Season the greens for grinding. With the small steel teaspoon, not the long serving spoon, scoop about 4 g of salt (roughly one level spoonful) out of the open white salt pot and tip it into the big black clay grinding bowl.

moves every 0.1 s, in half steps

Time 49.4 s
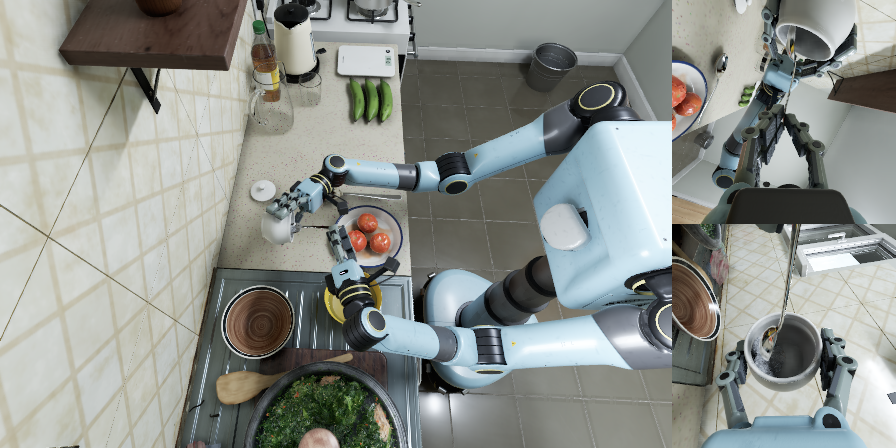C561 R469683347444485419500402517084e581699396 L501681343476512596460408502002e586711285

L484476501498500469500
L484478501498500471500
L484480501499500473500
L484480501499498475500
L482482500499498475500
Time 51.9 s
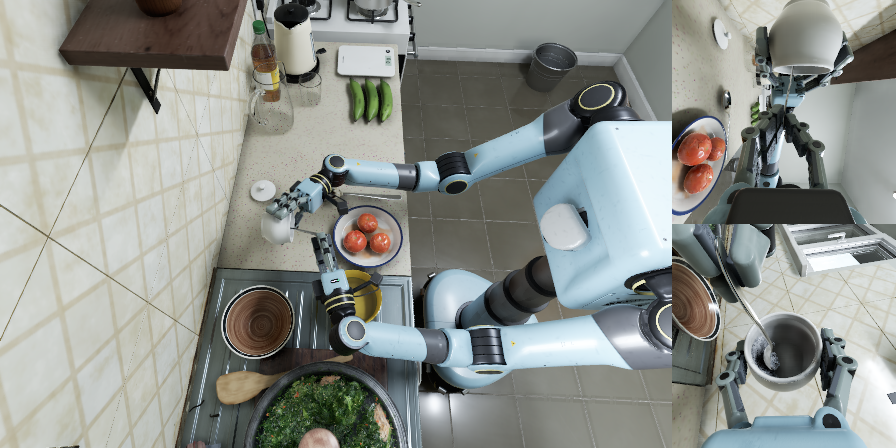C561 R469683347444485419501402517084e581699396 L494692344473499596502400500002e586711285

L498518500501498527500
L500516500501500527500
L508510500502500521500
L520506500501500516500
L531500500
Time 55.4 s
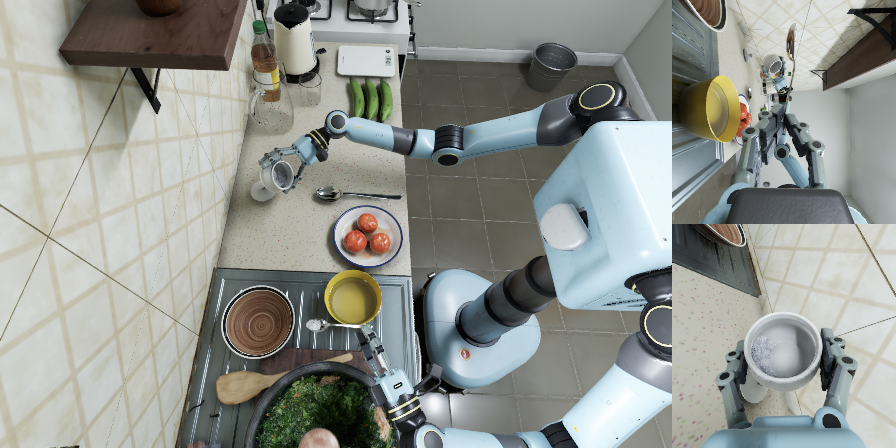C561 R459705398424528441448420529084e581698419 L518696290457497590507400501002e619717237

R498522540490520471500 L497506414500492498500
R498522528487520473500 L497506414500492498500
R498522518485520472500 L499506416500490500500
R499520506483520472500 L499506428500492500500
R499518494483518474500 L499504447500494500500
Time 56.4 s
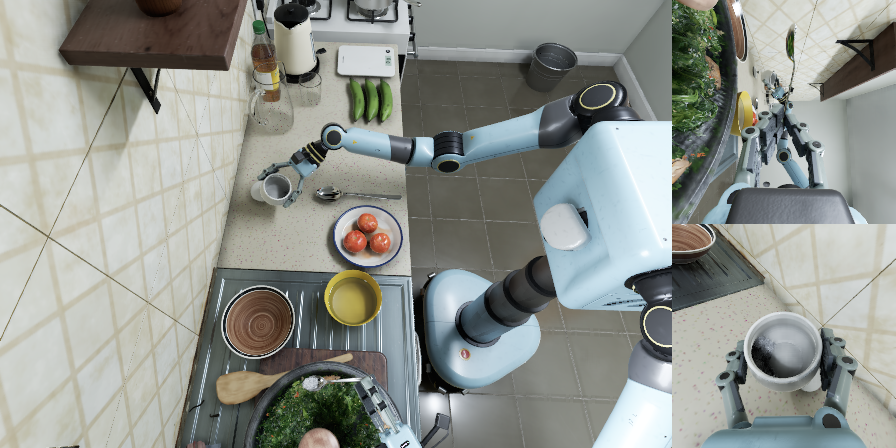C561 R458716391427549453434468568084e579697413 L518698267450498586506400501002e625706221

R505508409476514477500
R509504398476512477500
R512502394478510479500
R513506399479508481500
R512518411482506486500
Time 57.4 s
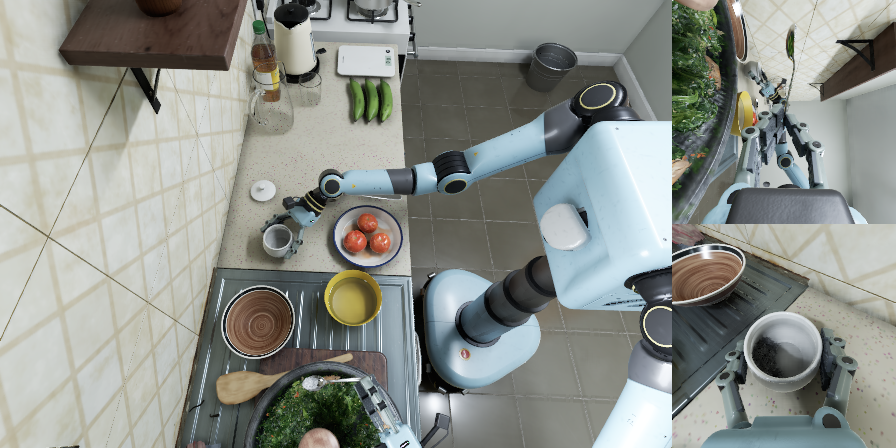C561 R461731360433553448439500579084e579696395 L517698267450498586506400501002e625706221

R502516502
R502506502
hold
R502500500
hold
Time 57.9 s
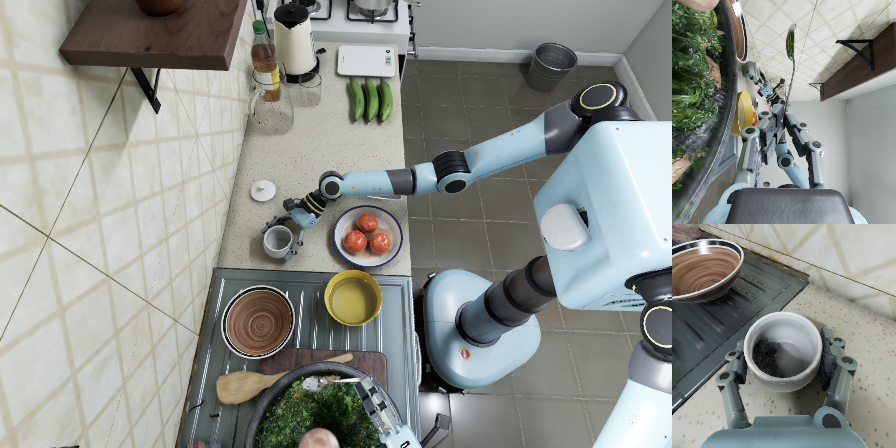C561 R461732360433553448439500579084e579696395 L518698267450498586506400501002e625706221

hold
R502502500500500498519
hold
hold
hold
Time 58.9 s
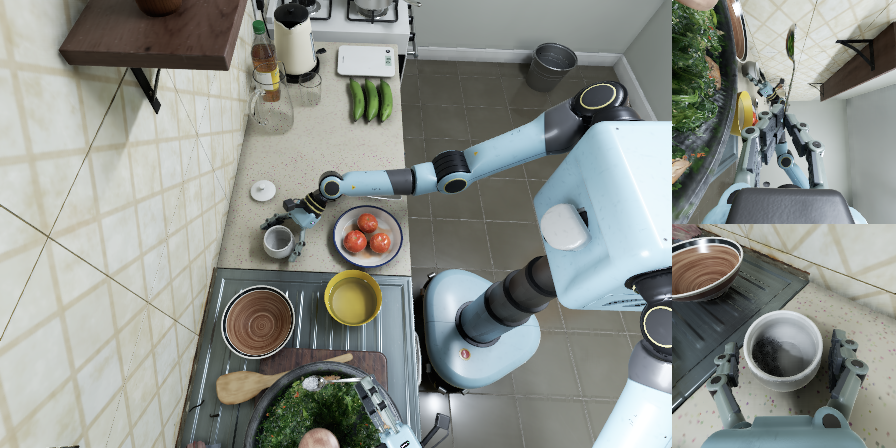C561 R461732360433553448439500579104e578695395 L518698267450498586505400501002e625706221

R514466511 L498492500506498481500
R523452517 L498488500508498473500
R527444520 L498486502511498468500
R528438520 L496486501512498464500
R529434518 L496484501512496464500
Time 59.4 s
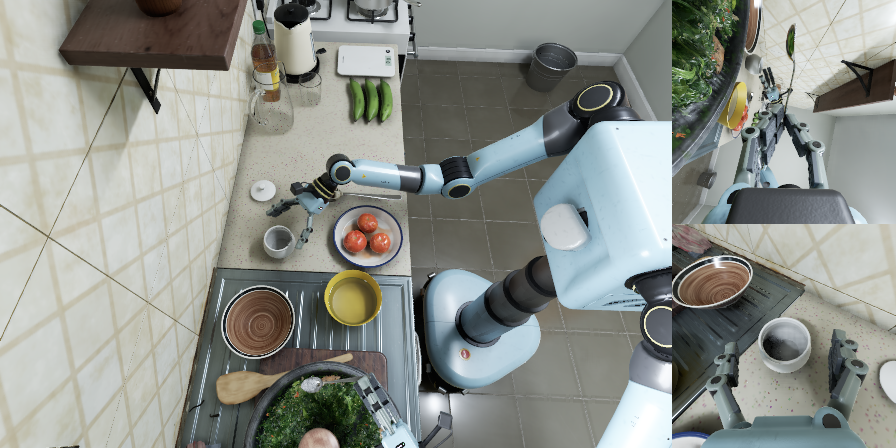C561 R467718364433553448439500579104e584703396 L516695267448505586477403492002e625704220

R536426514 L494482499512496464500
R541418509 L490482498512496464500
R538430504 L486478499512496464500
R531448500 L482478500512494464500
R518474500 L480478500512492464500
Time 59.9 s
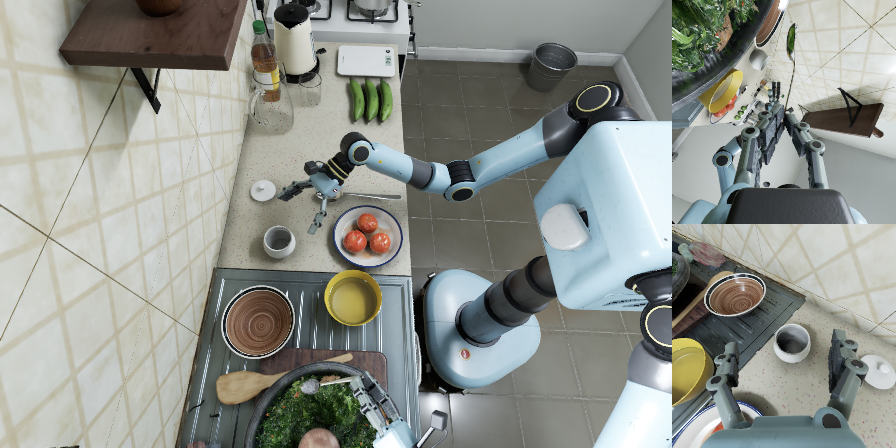C561 R476702366433553448439500579104e587706396 L513690267448514584447417481002e620701219

R506490499 L480476498512492464500
L478476497512494464500
L478478499512494464500
L478478497514492464500
L478480496514492464500
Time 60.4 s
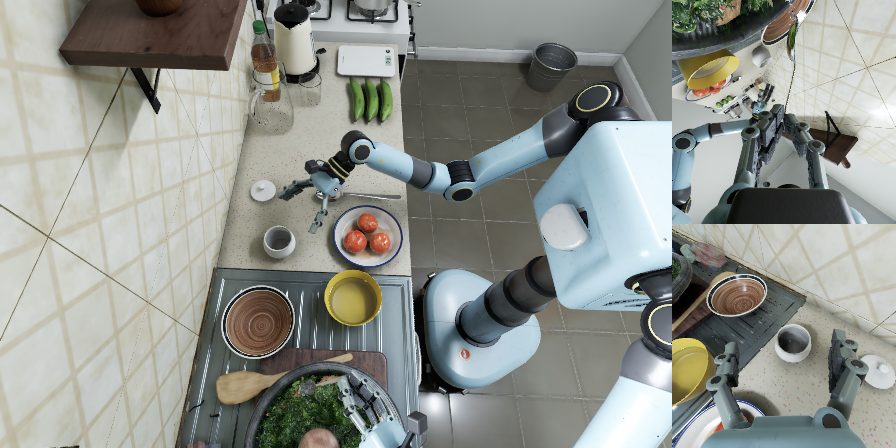C561 R476702366433553448439500579104e587706396 L507685266448522583425442468002e611700222

L475484493516490464500
L473488492515490466500
L471490490515490466500
L472490488515488466500
L471490490515488466500
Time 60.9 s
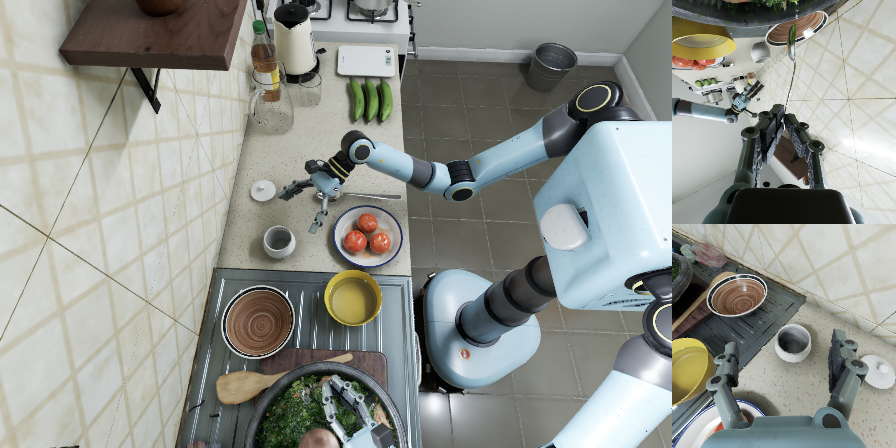C561 R476702366433553448439500579104e587706396 L499682264449527581415474455002e602697227

L471490490515488466500
L471488490517490467500
L473488490517490469500
L479492492512490474500
L485494495508492481500
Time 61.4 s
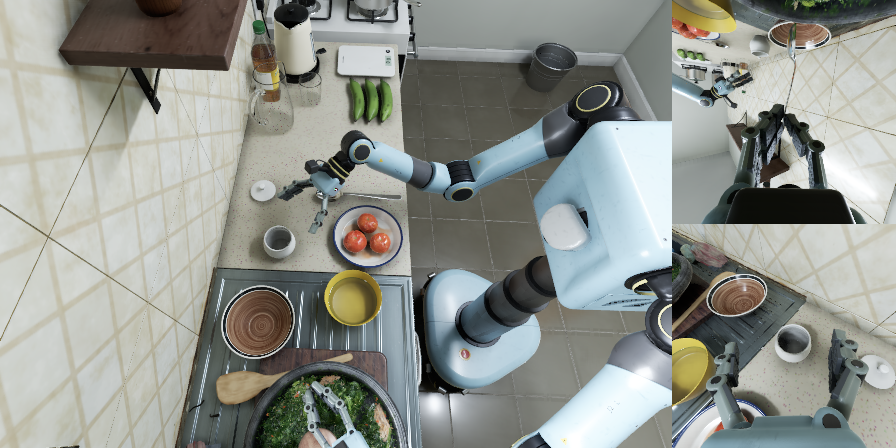C561 R476702366433553448439500579104e587706396 L492680261450531581416504446002e593693231

L493496496504496491500
hold
hold
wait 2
L503472505500502502500
L508448512497504504500
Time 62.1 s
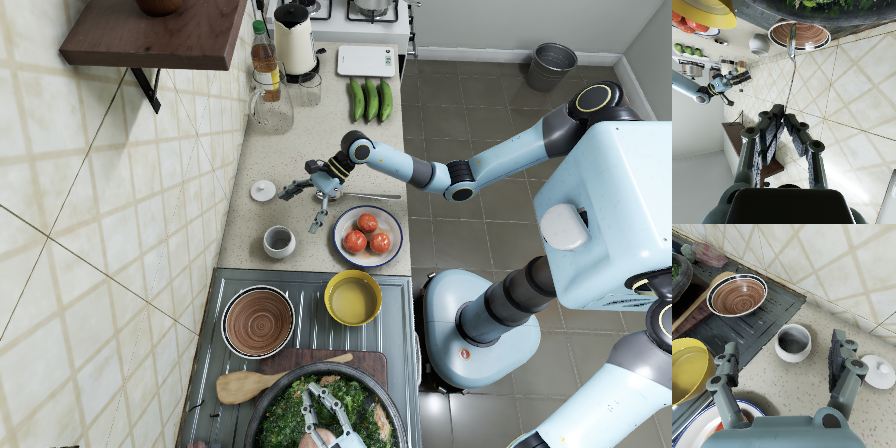C561 R476702366433553448439500579104e587706396 L492678261450531581416507445002e591692232

R502498500 L519436528489508512500
L529442545483512521500
L538454555480516528500
L539470557480518528500
L540482555480518528500
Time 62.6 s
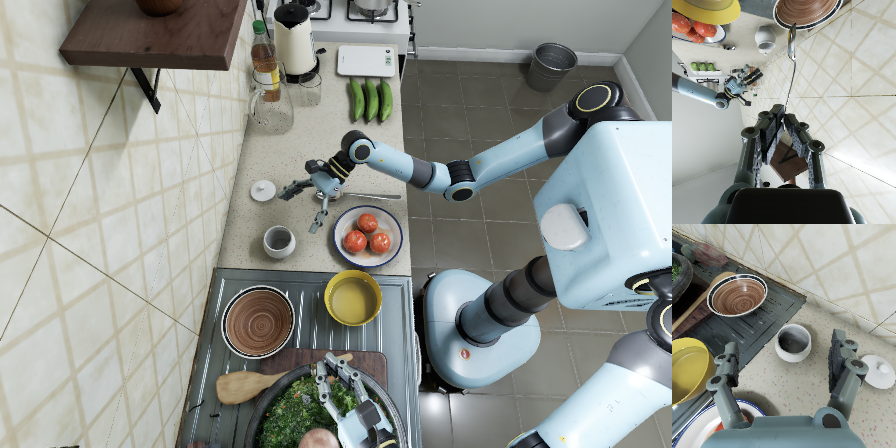C561 R477701366433553448439500579104e587706396 L499665272452534581412483455002e590692232

L540490551478518528500
L541500549476516528500
L539506547476516526500
L538512543476518526500
L539516539476518526500
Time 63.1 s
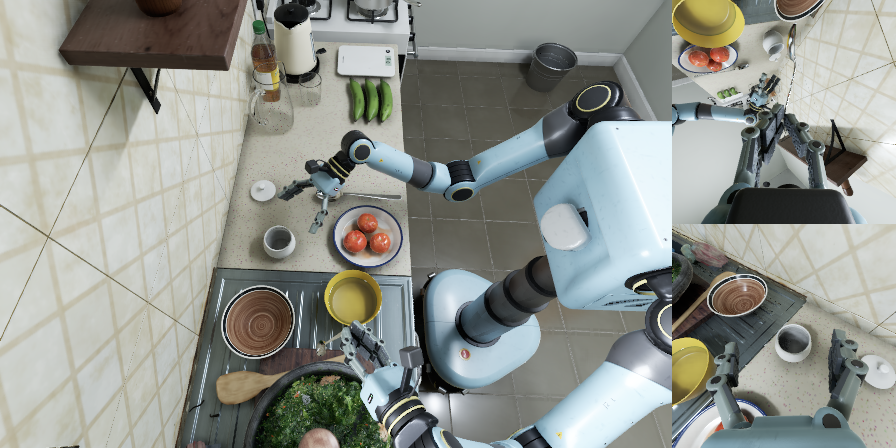C561 R477701366433553448439500579104e587706396 L509665285455540580415454475002e593696234

L537524536476516526500
L536528534476516526500
L534532532474518525500
L533536527474518525500
L532538525474516525500
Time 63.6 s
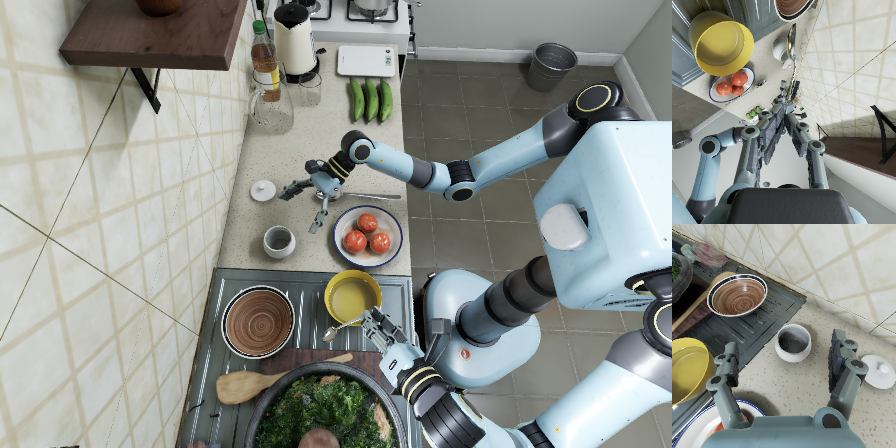C561 R477701366433553448439500579104e587706396 L518673294456547577427432501002e597703236

L532542523475516523500
L530544521475518523500
L529546518473518523500
L530550514473518523500
L530552512473518523500
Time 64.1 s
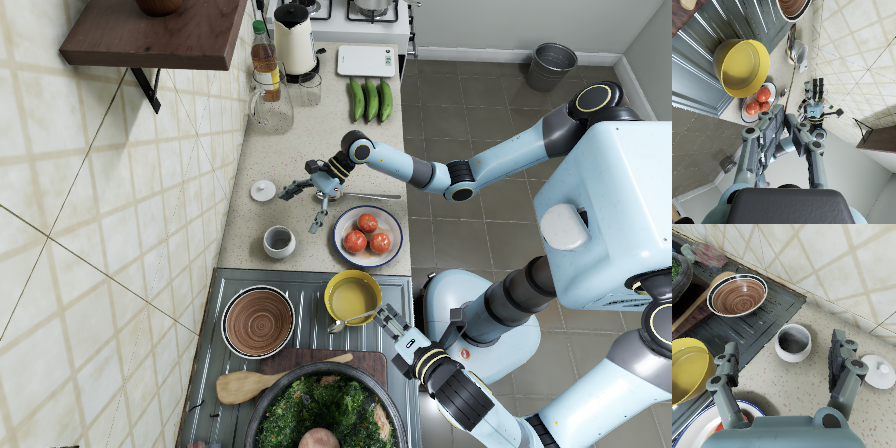C561 R477702366433553448439500579104e587706396 L526686299457555571446421529002e603710240

L529554510473518521500
L529556508473518521500
L529558506472520519500
L530560502472520519500
L533560501472520517500
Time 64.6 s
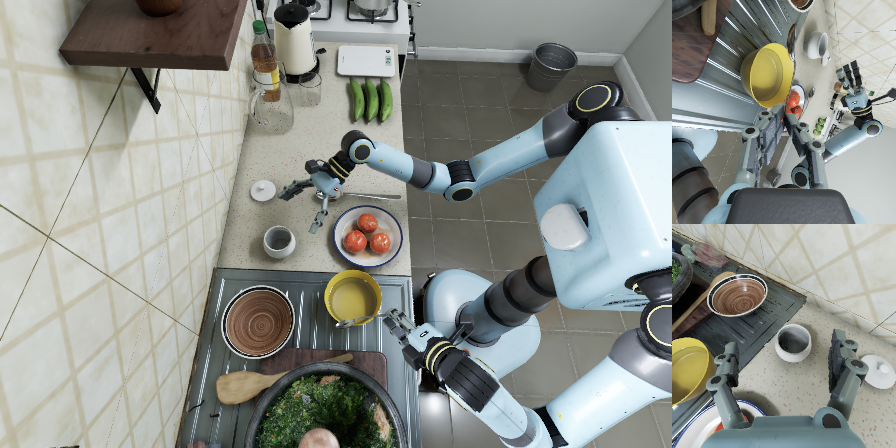C561 R477701366433553448439500579104e587706396 L534701301457564564469423556002e612718244

L533562499472520517500
L533568497470522514500
L531574496473522513500
L526576495480516510500
L517576495487510505500
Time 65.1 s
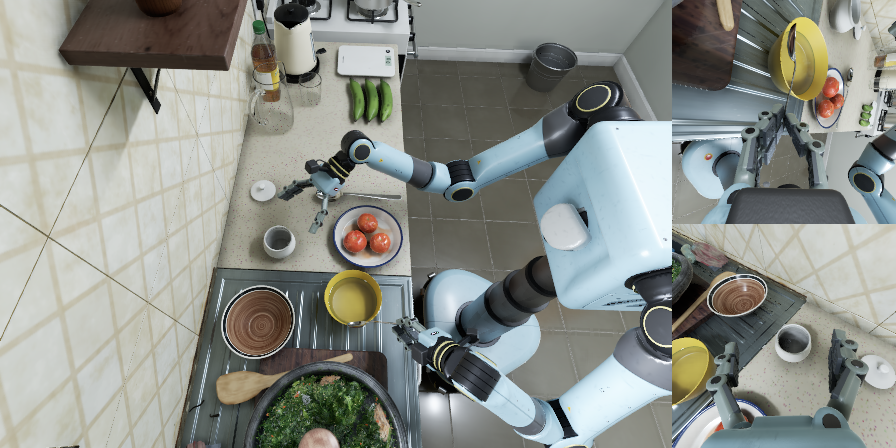C561 R477701366433553448439500579104e587706396 L542720300459572555490436576002e626725248

L509572498
L504566499496502499500
L504552499
L502540498
L498524502
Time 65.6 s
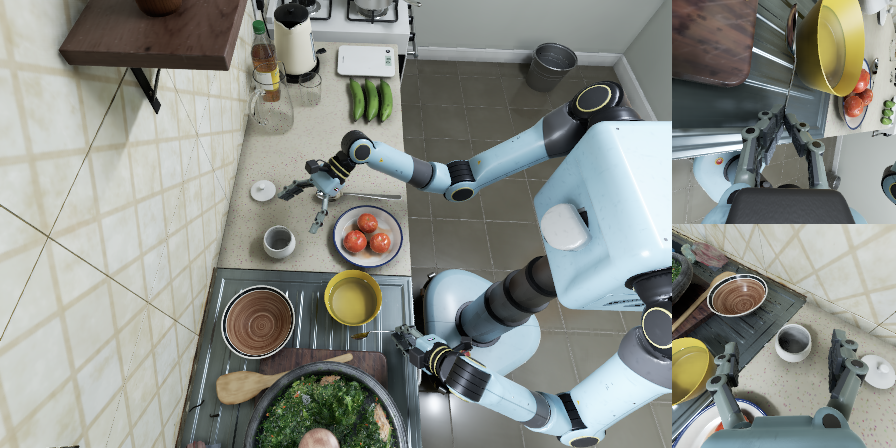C561 R477701366433553448439500579104e587706396 L543735299460574554493439579001e634729252

L500516502
hold
hold
hold
L500500500501500494500
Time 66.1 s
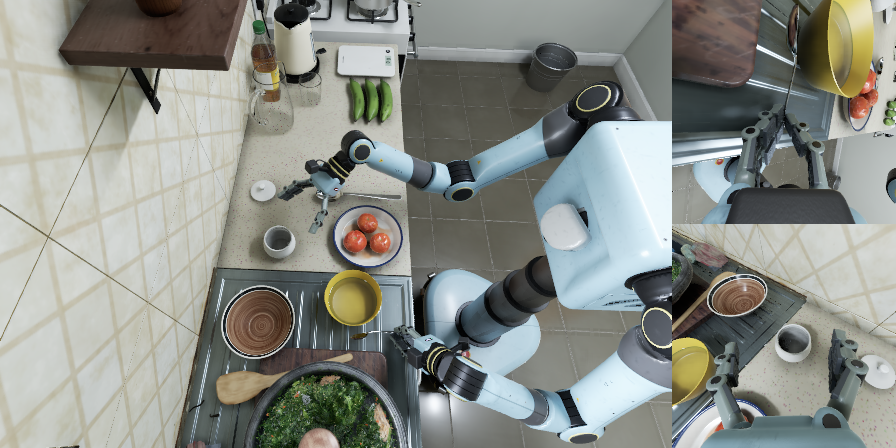C561 R477701366433553448439500579104e587706396 L543737300460574554492439579001e635729253

L500500500502500488500
L498502502504500482500
L498502502504500482500
L500500502503500484500
L502498502503500486500
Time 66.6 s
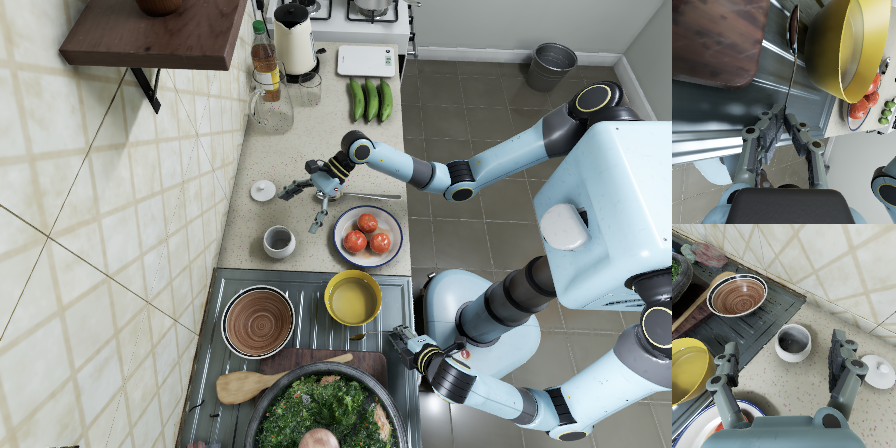C561 R477701366433553448439500579104e587706396 L543737300471578556483438577001e629729255

hold
hold
hold
L500498498500500500518
hold
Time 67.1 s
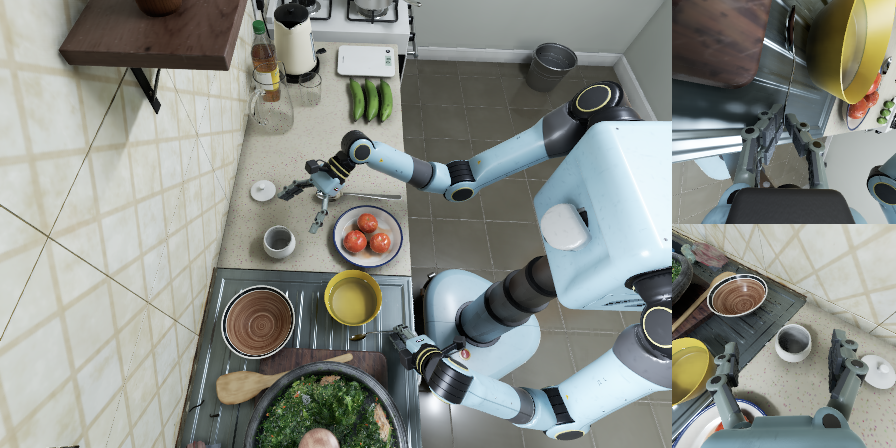C561 R477701366433553448439500579104e587706396 L543737300473578556482438577008e627728255

L500498500
hold
hold
hold
hold
L505484495
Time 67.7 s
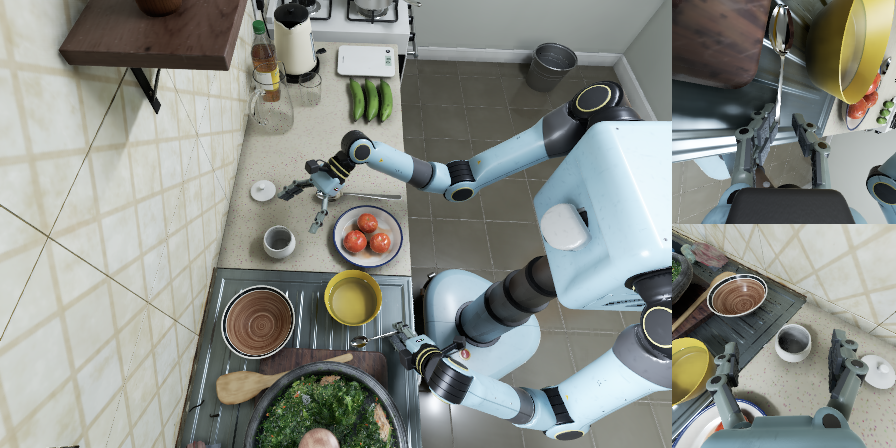C561 R477701366433553448439500579104e587706396 L543737300473578556482438577022e627728255

L509468488
L515450485
L522438484
L528426485500500498500
L531422486
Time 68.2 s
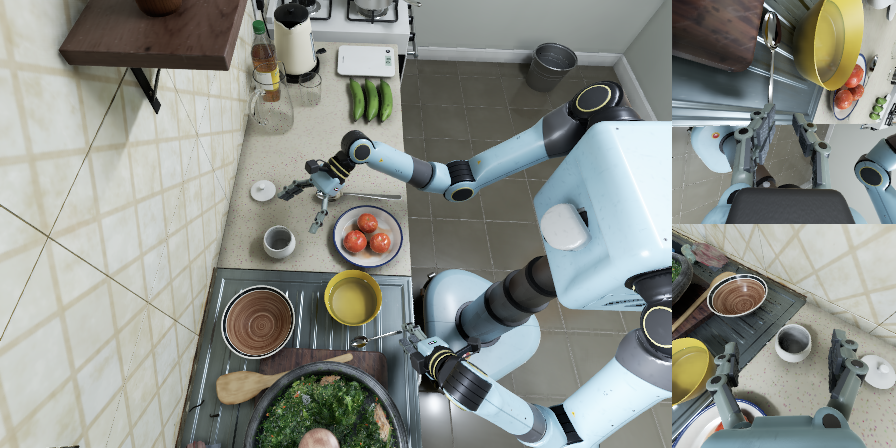C561 R477701366433553448439500579104e587706396 L547724296473578556481439577024e625722243

L529432488
L522448490500502500500
L513470495
hold
hold
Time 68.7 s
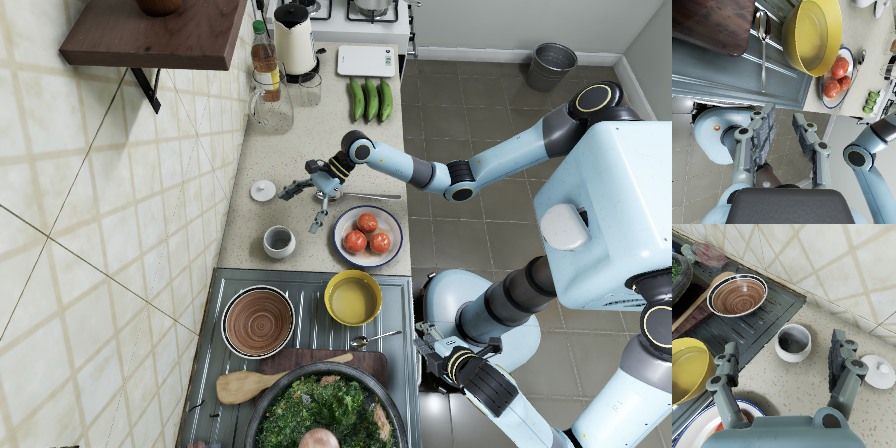C561 R477701366433553448439500579104e587706396 L552712294474579556482439577024e623715233

hold
hold
hold
hold
hold
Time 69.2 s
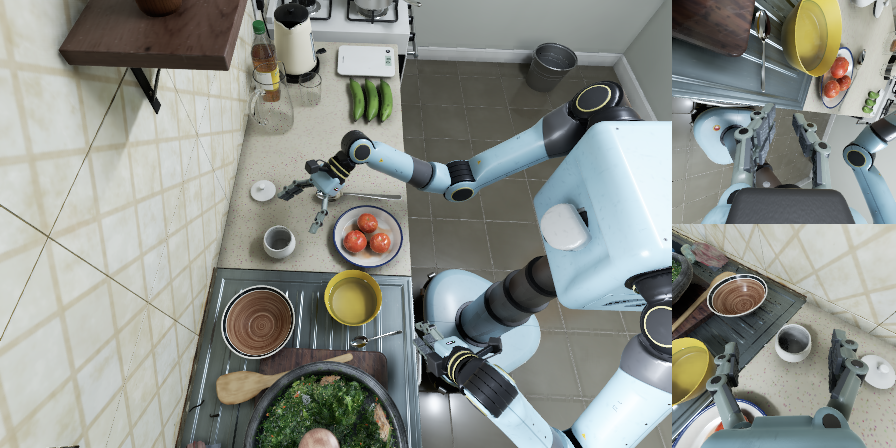C561 R477701366433553448439500579104e587706396 L552712294474578556482439577024e623715233

hold
hold
hold
hold
hold
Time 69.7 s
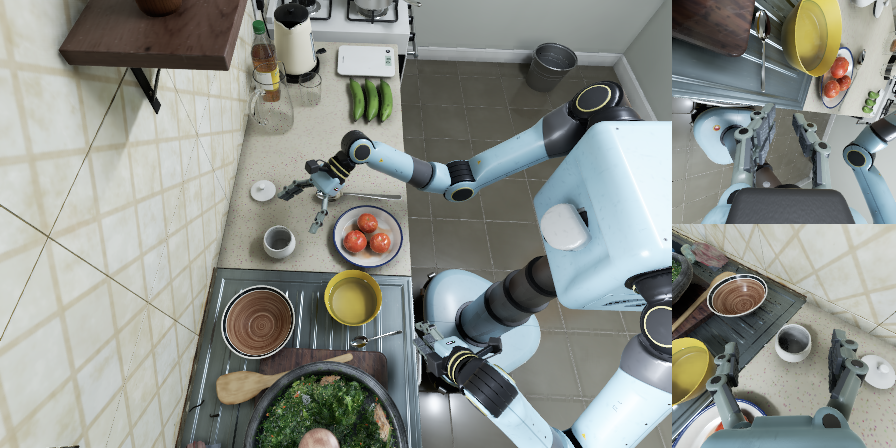C561 R477701366433553448439500579104e587706396 L552712294474578556482439577024e623715233

done
